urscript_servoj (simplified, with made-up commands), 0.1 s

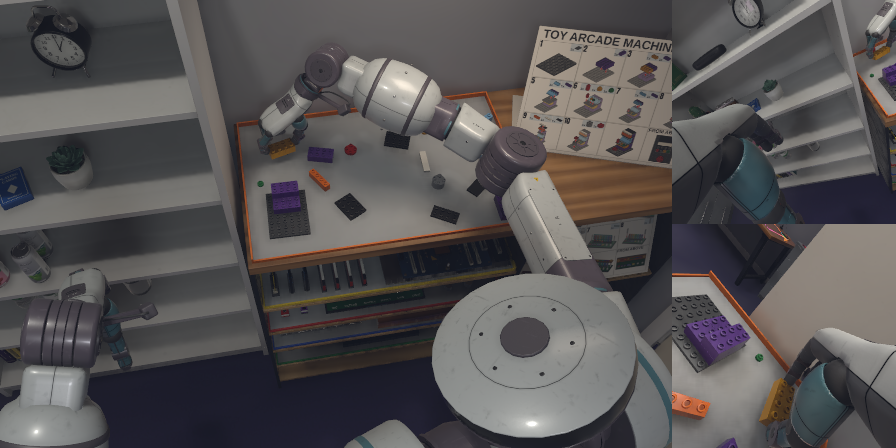R joints 124 22 -75 61 104 -69 -56, 949 -3 66, 18 1 -98, 5 100 2, 36, tips 21 20 153, 21 97 154, 9 56 79. L joints 52 91 22 120 91 -90 31, 562 473 274, 0 0 -100, -100 0 0, 119, tips 21 14 152, 30 -130 154, 6 -130 154. Torso joints 268. Camera 28 340 1183, 49 -26 -83, -47 -88 0
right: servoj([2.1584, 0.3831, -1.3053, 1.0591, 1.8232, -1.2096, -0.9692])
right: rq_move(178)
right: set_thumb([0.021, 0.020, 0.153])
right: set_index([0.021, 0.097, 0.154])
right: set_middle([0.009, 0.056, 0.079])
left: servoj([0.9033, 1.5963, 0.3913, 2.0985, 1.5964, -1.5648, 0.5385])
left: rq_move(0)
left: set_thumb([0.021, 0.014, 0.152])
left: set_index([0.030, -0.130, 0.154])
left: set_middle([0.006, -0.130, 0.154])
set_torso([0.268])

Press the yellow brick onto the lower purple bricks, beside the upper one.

right: servoj([2.1905, 0.4690, -1.3616, 1.3052, 1.7582, -1.1124, -0.6945])
right: rq_move(210)
right: set_thumb([0.024, 0.054, 0.145])
right: set_index([0.026, 0.063, 0.146])
left: servoj([0.9029, 1.5962, 0.3903, 2.0984, 1.5951, -1.5644, 0.5378])
